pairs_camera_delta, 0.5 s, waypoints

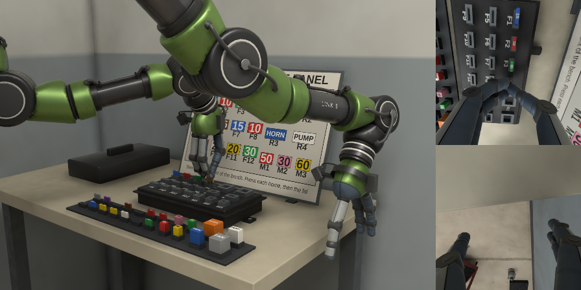R 244 176 904, 1 98 22, 66 -17 73, 126, tips 0 -75 146, 12 74 147, -12 74 147. L -20 59 1105, 1 97 22, 63 -18 75, 0, tips 0 7 145, 12 -7 147, -12 -6 147. Base. Camera 376, -1 -98 -22

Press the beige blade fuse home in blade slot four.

R: position x=+0 y=+0 z=+0 | L: position x=-1 y=+8 z=+2 thumb thumb_x=+0 thumb_y=-10 thumb_z=-5 index index_x=+0 index_y=+8 index_z=-4 middle middle_x=+0 middle_y=+9 middle_z=-3 | base forward=+0 left=+0 turn_left=+0.0
